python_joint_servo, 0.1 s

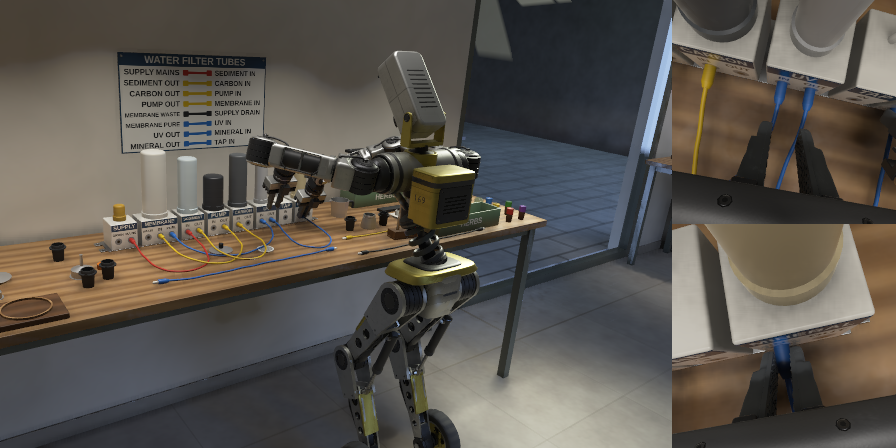R joints 91 -8 -116 62 -107 59 -99, 565 80 41, 49 1 -87, 2 -100 0, 14. L joints 106 52 -116 107 -105 62 -120, 513 240 113, 40 0 -91, 1 -100 0, 24. Torso joints 374. Base. Camera -1262 1279 727, 76 -57 -31, -58 -81 7
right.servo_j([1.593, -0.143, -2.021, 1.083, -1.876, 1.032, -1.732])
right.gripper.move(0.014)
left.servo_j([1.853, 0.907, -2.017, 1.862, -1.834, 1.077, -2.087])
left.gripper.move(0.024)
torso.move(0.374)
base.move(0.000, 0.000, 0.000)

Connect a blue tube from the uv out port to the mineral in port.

right.servo_j([1.585, -0.151, -2.036, 1.015, -1.915, 1.007, -1.740])
right.gripper.move(0.000)
left.servo_j([1.848, 0.900, -2.017, 1.849, -1.830, 1.074, -2.093])
